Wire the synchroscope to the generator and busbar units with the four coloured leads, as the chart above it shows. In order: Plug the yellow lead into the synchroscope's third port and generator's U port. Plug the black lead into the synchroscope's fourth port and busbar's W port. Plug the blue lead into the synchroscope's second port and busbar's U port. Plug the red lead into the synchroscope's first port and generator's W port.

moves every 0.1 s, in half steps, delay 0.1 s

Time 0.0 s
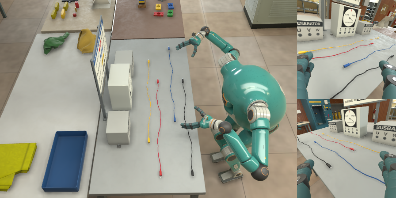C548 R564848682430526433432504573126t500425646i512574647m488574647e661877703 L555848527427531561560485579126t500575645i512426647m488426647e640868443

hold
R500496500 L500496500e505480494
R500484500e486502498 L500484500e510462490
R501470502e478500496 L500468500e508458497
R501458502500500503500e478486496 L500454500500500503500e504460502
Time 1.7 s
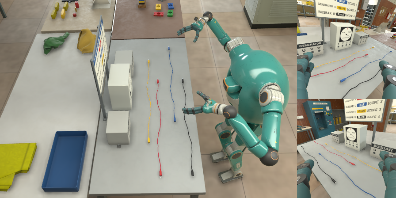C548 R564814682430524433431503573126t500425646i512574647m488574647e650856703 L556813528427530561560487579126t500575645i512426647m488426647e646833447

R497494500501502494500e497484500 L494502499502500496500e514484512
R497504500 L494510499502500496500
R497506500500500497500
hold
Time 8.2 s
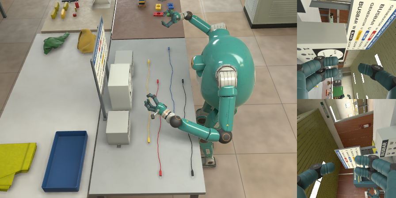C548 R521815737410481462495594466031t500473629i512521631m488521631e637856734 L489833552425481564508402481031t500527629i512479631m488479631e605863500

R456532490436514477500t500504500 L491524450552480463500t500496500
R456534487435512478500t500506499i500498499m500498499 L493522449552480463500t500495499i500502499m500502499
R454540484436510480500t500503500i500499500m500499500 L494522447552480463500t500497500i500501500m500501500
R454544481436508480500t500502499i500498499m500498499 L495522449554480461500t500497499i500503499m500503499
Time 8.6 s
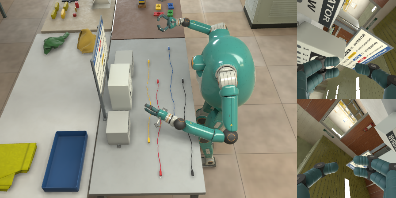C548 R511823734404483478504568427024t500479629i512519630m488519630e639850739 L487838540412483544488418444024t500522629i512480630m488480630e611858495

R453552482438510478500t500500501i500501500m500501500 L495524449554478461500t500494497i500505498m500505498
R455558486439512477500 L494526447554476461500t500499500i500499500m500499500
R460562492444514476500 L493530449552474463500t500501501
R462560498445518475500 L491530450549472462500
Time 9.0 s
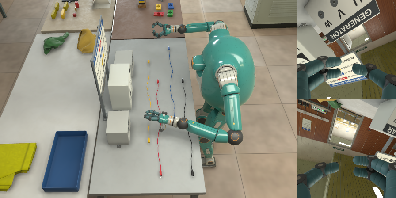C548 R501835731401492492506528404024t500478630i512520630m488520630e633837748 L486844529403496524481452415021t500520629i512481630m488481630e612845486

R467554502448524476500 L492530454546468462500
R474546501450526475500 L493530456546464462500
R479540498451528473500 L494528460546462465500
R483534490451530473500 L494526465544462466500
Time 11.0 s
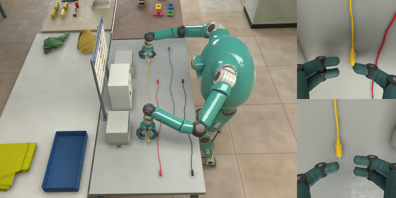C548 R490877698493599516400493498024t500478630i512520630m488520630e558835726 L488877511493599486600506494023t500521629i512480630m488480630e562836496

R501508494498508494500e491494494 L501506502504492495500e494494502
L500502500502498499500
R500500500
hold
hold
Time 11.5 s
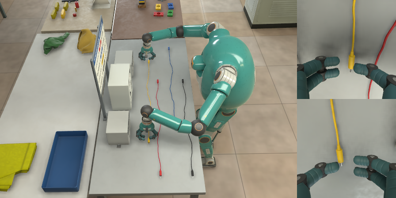C548 R490878697496599515400496501024t500478630i512520630m488520630e557834725 L488878511496599488600504498023t500521629i512480630m488480630e561836496

hold
R508502494500496500500 L506504498
R515506489e507498510 L512510499e513496488
R515514489500496500500e508494511 L512514499498498501500e512492486
R509518491498496501500e506496508 L507518500e510494490
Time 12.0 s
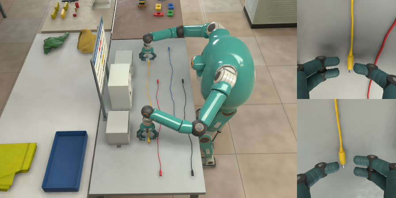C548 R492879695496599515400496499024t500478630i512520630m488520630e558834727 L490880511496599488600504498023t500521629i512480630m488480630e563835495

R504524495 L503518500
R502526499500500500500 L503518500
R500522500 L500514500
R500518500 L500512500
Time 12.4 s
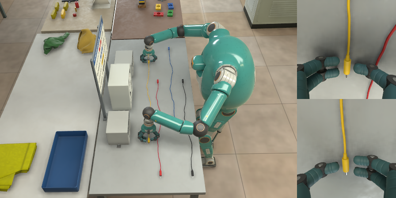C548 R493884694495599515400496498024t500478630i512520630m488520630e559835727 L491883511495599487600504499023t500521629i512480630m488480630e564835494

R500512500 L500508500
Ri500500501
Lt500501501i500500501
Rt500500501
R500508500t500504501i500497502m500496501 Lt500496501i500503501m500504500
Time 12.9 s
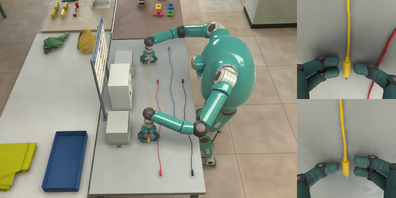C548 R493885694495599514400495498024t500479629i512520629m488520630e559835727 L491884511495599487600505499023t500521628i512480629m488480630e564836494

R500506500 L500504500i500504501
R500504500i500496501m500495500 L500502500500500500500m500504500
Rt500503501i500496501m500495500 Lt500497501i500504501m500504500
R502504499i500496501m500495500 Li500504501m500504501
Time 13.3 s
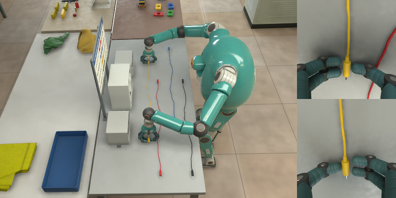C548 R493885694495599514400495498015t500483629i512516630m488515631e559835727 L491884511495599488600505499015t500516629i512484630m488485630e564836494

Rt500503500i500496501m500495500 Lt500497501i500504501m500504501
Rt500503500i500496501m500495500 Lt500497500i500504501m500505500
Rt500499500i500496501m500499500 Lt500501500i500502501m500505500
R500504500t500499500i500501501m500499499 L500502500t500496497i500504498m500505497
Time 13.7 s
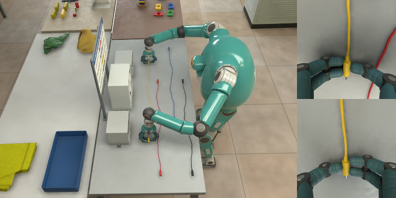C548 R493885694495599514400495498009t500485630i512512630m488511631e559835727 L491884511495599488600505499009t500515630i512488630m488489631e564836494

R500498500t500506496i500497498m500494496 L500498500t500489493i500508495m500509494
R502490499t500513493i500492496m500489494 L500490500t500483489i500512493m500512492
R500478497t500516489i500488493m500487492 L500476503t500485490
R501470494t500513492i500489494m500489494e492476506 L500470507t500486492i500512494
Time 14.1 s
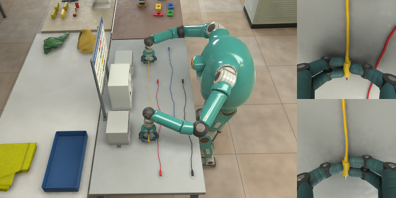C548 R493883694495599514400495498006t500487628i512511629m488509630e559835727 L491881511495599487600505499006t500513628i512489629m488490630e563835494

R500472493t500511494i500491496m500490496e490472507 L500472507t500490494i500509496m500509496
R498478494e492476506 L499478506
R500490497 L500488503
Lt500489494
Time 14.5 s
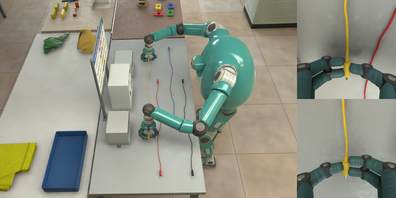C548 R493878693495599515400495498006t500487629i512511630m488509631e557830728 L491876512495599487600505499006t500513629i512489630m488490630e562833494

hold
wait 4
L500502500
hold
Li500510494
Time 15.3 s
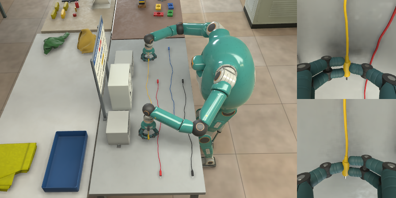C548 R493878693495599515400495498006t500487629i512511630m488509631e557830728 L491877512495599487600505499006t500513629i512489630m488490630e562833494

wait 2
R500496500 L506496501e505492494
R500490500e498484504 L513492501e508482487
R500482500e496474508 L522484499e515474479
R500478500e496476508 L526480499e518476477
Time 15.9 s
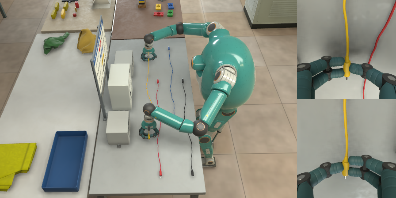C548 R493877693495599515400496498006t500487629i512511630m488509631e557827729 L492875513495599487600505499006t500513629i512489630m488490630e564830491

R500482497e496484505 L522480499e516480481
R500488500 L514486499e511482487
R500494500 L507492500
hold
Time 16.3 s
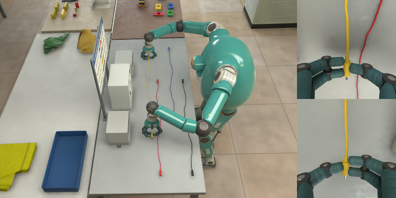C548 R493873693495599515400495498006t500487629i512511630m488509631e556824730 L497872512495599487600505499006t500513629i512489630m488490630e566826488

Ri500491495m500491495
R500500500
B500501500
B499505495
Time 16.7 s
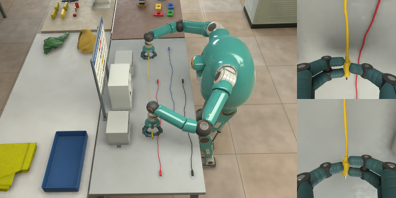C548 R493873693495599515400496498006t500487629i512511630m488509631e556824730 L497872512495599487600505499006t500513629i512489630m488490630e566826488

B498512488
B497517482
R499498496 B497517483
B498511490
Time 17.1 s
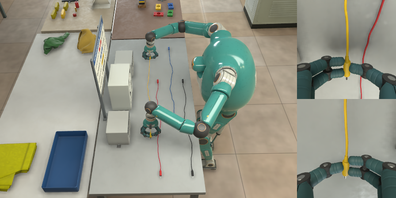C548 R498873692496599515400496502006t500487629i512511630m488509631e562824726 L493872511495599488600505494006t500513629i512489630m488490630e561826484

hold
hold
Ri500490494
hold
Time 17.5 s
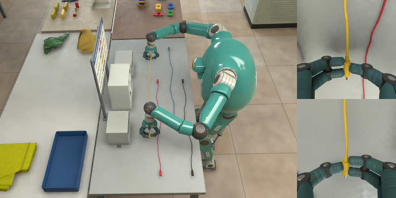C548 R498873692496599515400496503006t500487629i512511630m488509631e562824725 L492872511495599487600505494006t500513629i512489630m488490630e561826484

hold
hold
hold
R497494490500498500500e494488499 L498494501500502500500
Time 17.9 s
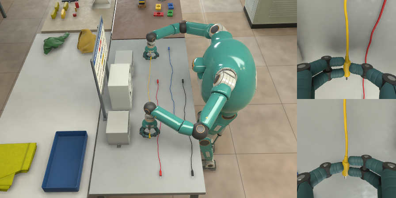C548 R498873692496599515400496503006t500487629i512511630m488509631e562824725 L493872511495599488600505494006t500513629i512489630m488490630e561826484

R494488475500494503500e488476497 L497488500500506503500
R493482456497484507500e486482495 L497484500500514507500
R494484443497474510500e489494491 L498486501500524510500
R493486436498468511500 L500486503497530512500
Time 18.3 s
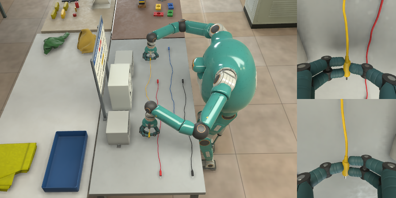C548 R497870683490599513401491491006t500487629i512511630m488509631e560821724 L492869511489599488598509483006t500513629i512489630m488490630e563825482

R494486433497466512500 L498484501495534514500
R495492432497464512500 L500490500497534512500
R494492433497462512500 L500492500497534512500
R494492433498462511500 L500494500497534512500
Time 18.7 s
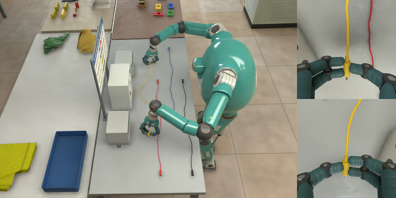C548 R495867668478597507408481466006t500487629i512511630m488509631e557822721 L492866512477597489590517459006t500513629i512489630m488490630e568821479

R494494433497462510500 L498496501495534511500
R494498433497462510500 L498496501496534508500
R493500436496464508500 L498496501496536505500
R492500434497462507500 L496498501496536505500i500511493m500508496
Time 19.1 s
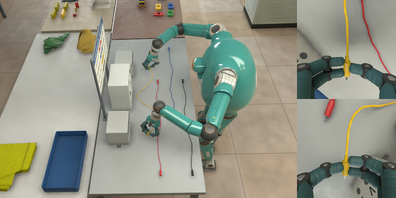C548 R494866653470595497422474442006t500487629i512511630m488509631e554823717 L491866512469595494575520437006t500513629i512489630m488490630e572819476

R492498434497462507500 L496498501495536504500
R491500433498462504500 L496500501497536500500
R489504434498462504500e480512465 L493500500499534498500
R488504435497462502500 L490502500499536498500
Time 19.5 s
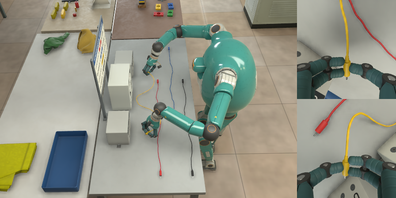C548 R492866639469594487443471423006t500487629i512511630m488509631e549825710 L490866512467595500555519419006t500513629i512489630m488490630e573817475

R486504436498462501500 L490504500499536496500
R483504436498462501500 L488504501501536494500
R483508436500462500500 L485508503501536492500
R480508435499460498500 L481508501501536492500
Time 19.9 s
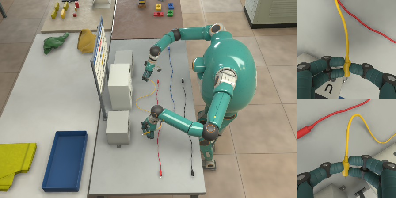C548 R489867624473594478468470410006t500487629i512511630m488509631e545825701 L487867513473596508532517407006t500513629i512489630m488490630e571818476

R476510436499460498500 L480510502503538490500
R471514439499462498500 L477514502505536489500
R468516442500464497500 L471518501505534489500
R464518450499468498500 L466520500504532492500
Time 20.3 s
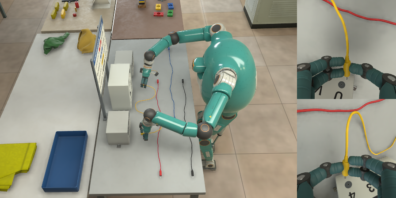C548 R484870611482594471494470405006t500487629i512511630m488509631e540824688 L482869513484597517507519402006t500513629i512489630m488490630e563821481

R462520458499474498500 L462520502504526495500
R467520472499482498500 L467518502502516496500
R473514483498490501500 L474514501500510500500
R485508493t500511494i500490493 L486508501500504500500
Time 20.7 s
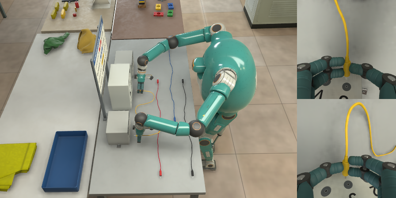C548 R477874603487594468508469405006t500487629i512511630m488509631e537823676 L475873513489597521494521402006t500513629i512489630m488490630e555824487

hold
hold
hold
R493500497500498500500 L492502499500500503500
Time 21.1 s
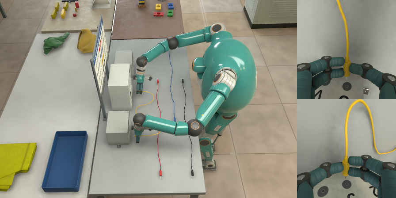C548 R477875603487594468508469405006t500487629i512511629m488509631e537823676 L475873513490597522494521402006t500513629i512489630m488490630e554824488

R488500497500496500500 L483502500499498506500
R482498496 L478502501
R482498498 L480502500
R483498500 L483500500
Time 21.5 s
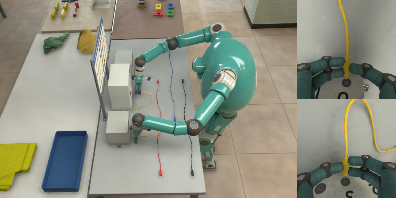C548 R473875603487594468509469405006t500487629i512511629m488509631e537822672 L471874513487597521494521402006t500513629i512489630m488490631e552824490

R487500499 L487500502
R487500499 L488500501
R488500501 L488500501
R491500501t500513492i500488492m500489494
